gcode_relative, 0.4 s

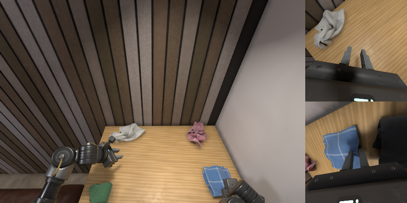R 379 -365 847, 33 -13 -94, -95 -2 -33, 18. L 533 183 939, 49 -39 -78, -79 -57 -21, 28. Base. Head 0 38. Camera 137 0 1610, 79 0 -62, 0 -100 0

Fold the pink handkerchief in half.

T1 G91 G1 X0.1 Y0.2 Z1.3
